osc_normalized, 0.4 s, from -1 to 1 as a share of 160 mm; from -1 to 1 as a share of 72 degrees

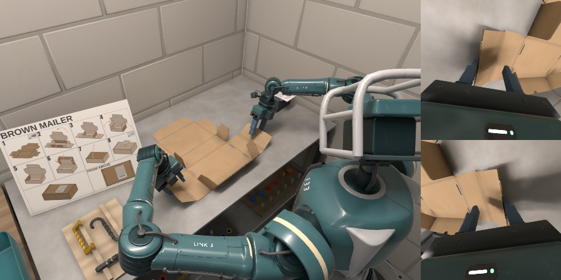R 515 -213 52, -1 34 -94, 3 -94 -34, 55. L 496 228 53, 2 -34 -94, 5 -94 34, 55. Base. Camera -59 533 825, 57 -48 -67, -65 -76 0

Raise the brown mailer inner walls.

[-0.010, 0.087, 0.216, 0.111, 0.001, -0.003, 0.73, 0.005, -0.081, 0.211, -0.119, -0.002, -0.001, 0.74, 0.000, 0.000, 0.000]
